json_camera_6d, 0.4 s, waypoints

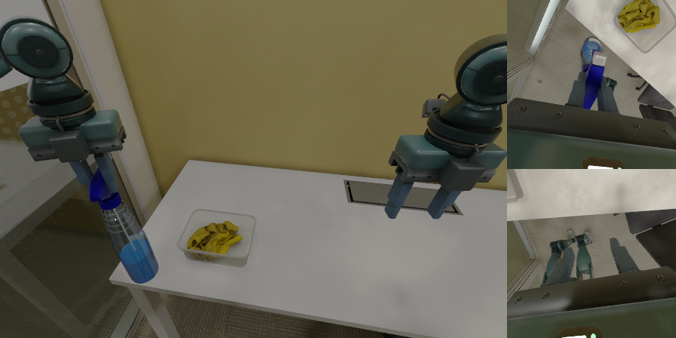R 251 63 377, 0 80 60, 100 1 0, 58. L -251 28 402, 0 81 58, 96 -16 21, 19. Base. Head 0 37. Camera 1403, 0 -80 -60
{"right": {"position": [0.251, 0.063, 0.377], "rotation": [0.008, -0.597, 0.802, 1.000, 0.006, -0.005], "gripper": 0.058}, "left": {"position": [-0.251, 0.028, 0.402], "rotation": [-0.266, -0.562, 0.783, 0.964, -0.160, 0.213], "gripper": 0.019}, "base": [0.000, 0.000, 0.000], "head": [-0.002, 0.640]}

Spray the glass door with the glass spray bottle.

{"right": {"position": [0.251, 0.063, 0.376], "rotation": [0.007, -0.598, 0.801, 1.000, 0.004, -0.006], "gripper": 0.058}, "left": {"position": [-0.252, 0.028, 0.400], "rotation": [-0.267, -0.562, 0.783, 0.964, -0.164, 0.211], "gripper": 0.000}, "base": [0.035, -0.021, -0.104], "head": [0.000, 0.640]}
